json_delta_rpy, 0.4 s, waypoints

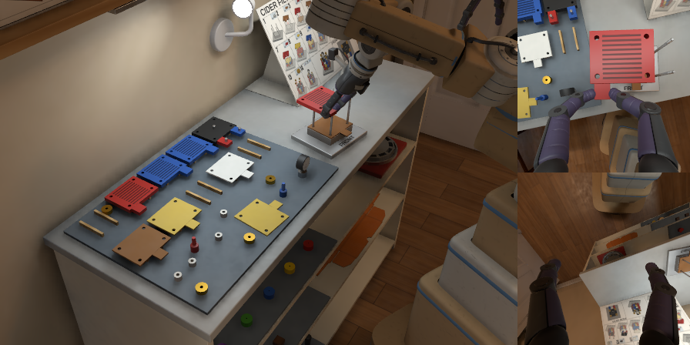R 387 -133 267, 0 0 -100, 0 100 0, 126, tips 0 -74 146, 0 74 147. L 399 324 152, 41 11 -90, 26 -96 0, 17, tips 0 15 145, 0 -18 145. Base. Camera -494 1073 871, 67 -41 -62, -52 -85 0

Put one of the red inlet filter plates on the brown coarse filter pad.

{"right": {"position": {"x": 0.3, "y": -1.1, "z": -0.2}, "rotation": {"roll": 0.1, "pitch": 0.0, "yaw": 0.0}}, "left": {"position": {"x": 22.9, "y": -57.0, "z": -9.0}, "rotation": {"roll": -0.1, "pitch": 0.1, "yaw": 0.4}, "grip": 0.02, "thumb": {"thumb_x": 0.0, "thumb_y": -34.0, "thumb_z": -21.0}, "index": {"index_x": 0.0, "index_y": 49.3, "index_z": -36.1}}, "base": {"forward": 0.1, "left": 0.0, "turn_left": 0.0}}
